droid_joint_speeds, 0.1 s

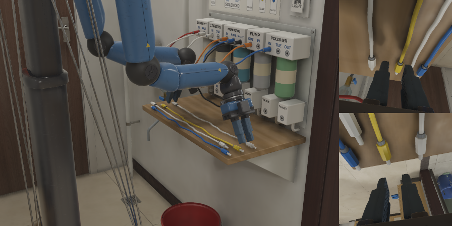R joints -4 -1 87 -30 -89 96, 419 -303 52, -1 -50 -86, 100 -2 0, 22. L joints -23 4 81 -28 -97 112, 426 178 53, 0 50 -86, -100 1 0, 22. Torso joints 805. Base. Camera -399 -1253 590, 46 82 -34, 87 -50 -2

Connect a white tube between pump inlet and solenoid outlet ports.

[-0.20, 0.32, -0.38, 0.01, -0.04, 0.20, 0.77, 0.29, 0.22, -0.26, -0.05, 0.18, -0.23, 0.77, 0.000, 0.000, 0.000, 0.00]
